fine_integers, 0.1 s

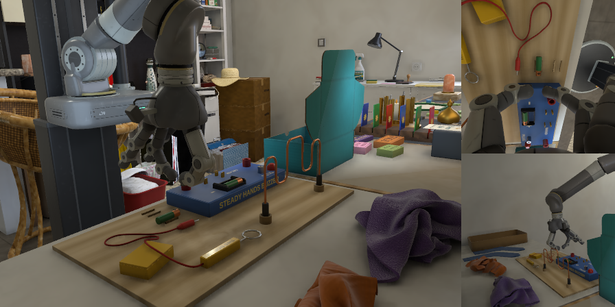R 613 -114 879, -7 0 -100, -99 -9 7, 14, tips 0 -20 158, 30 125 157, 0 17 161, -30 124 157. Base. Camera 1173 -512 1098, -70 67 -25, 69 72 -3
61264,-11375,87857,22780,-20902,-745,1418,0,-2027,15837,3034,12507,15659,0,1721,16057,-3034,12398,15735,0,0,0

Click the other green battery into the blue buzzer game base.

60906,-13444,85743,22861,-20979,-496,1396,0,-2013,15842,3034,12491,15713,0,1733,16050,-3034,12358,15758,17,0,2
